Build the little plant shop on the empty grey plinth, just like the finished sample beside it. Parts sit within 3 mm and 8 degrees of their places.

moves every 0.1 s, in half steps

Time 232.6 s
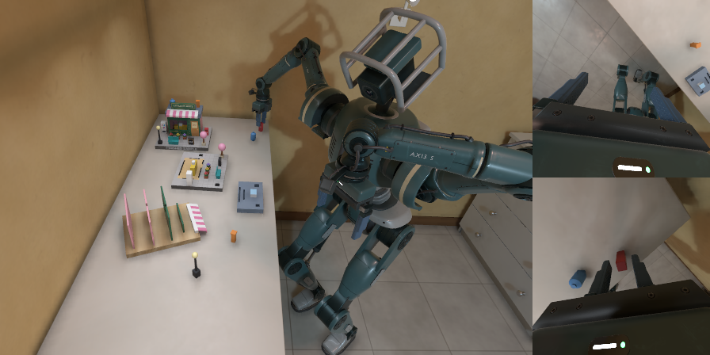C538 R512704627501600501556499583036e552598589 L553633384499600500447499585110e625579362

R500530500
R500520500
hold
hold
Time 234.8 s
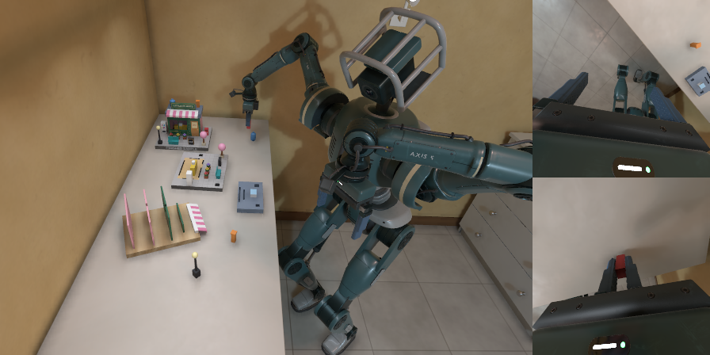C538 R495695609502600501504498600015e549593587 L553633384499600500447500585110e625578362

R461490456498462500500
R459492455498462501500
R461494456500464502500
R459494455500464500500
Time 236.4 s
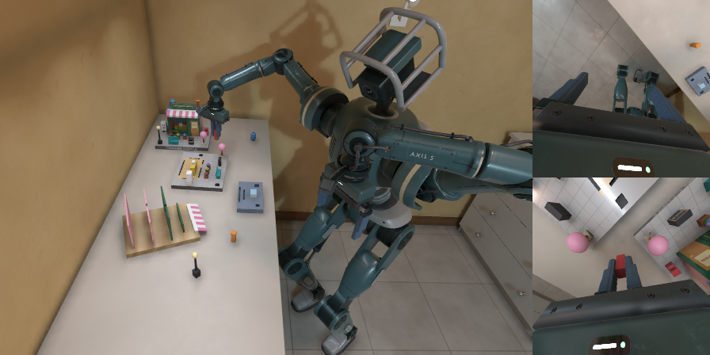C538 R462692573501600501413500549015e529609586 L553633384499600500447499585110e625578362

R459504455500462500500
R461506456500462500500
R461508458500462500500
R459512457500462500500
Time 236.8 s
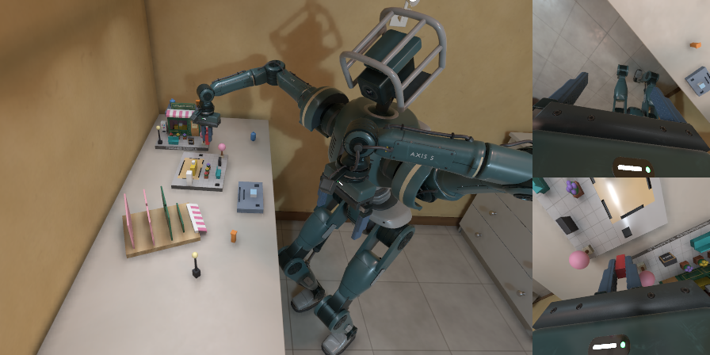C538 R452694562501600501402501519015e521621585 L553633384499600500447499585110e625578362

R463520458500466500500
R468526464500470502500
R477532474500480502500
R489532487500490500500
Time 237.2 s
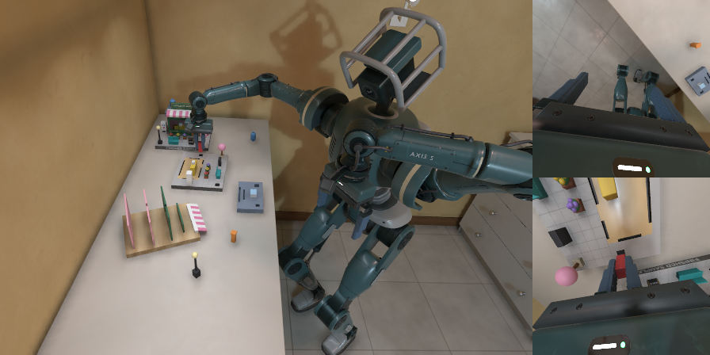C538 R446700556501600501400501500015e515633580 L553633384499600500447499585110e625578362

R497522497500496500500
hold
R500500500
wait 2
R501502502
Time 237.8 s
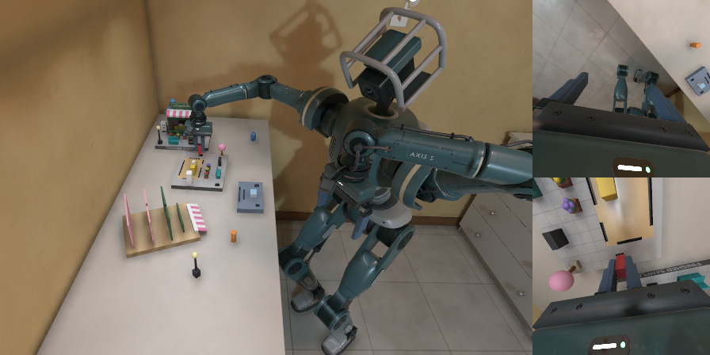C538 R445702555501600501400501499015e514635580 L553633384499600500447499585110e625578362

R503504503500502500500
R503504503
R501504502
R500506502
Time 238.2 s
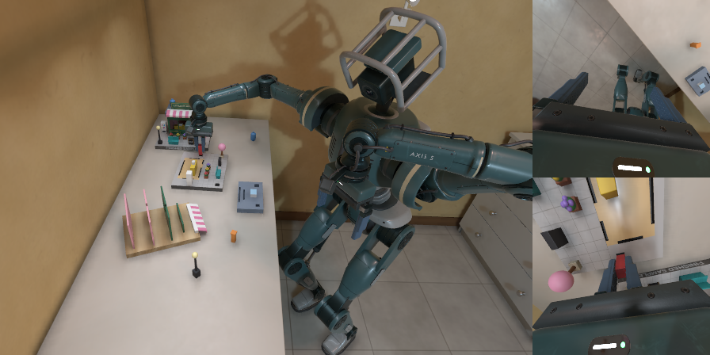C538 R446703556501600501400501500015e515635580 L553633384499600500447499585110e625578362

R500506500
R500506500
R500506500
R500506500
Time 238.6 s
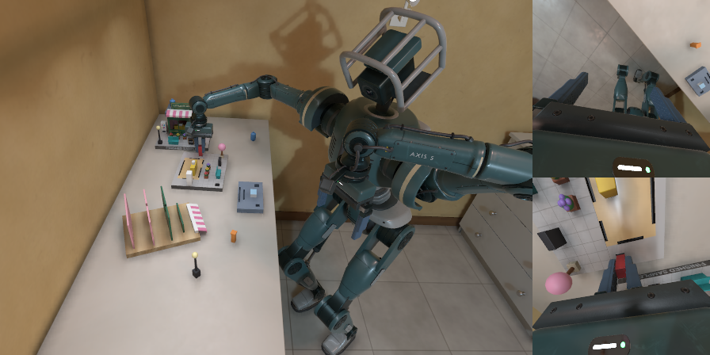C538 R446704556501600501400501500015e515635580 L553633384499600500447499585110e625578362

R500506500
R500510500
R500514500
R500518500
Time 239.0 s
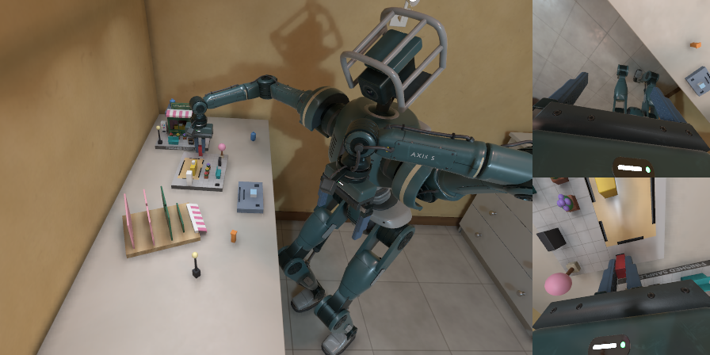C538 R446704556501600501400501500015e514635580 L554633384499600500447499585110e625578362

R500522500
R500502500
hold
hold
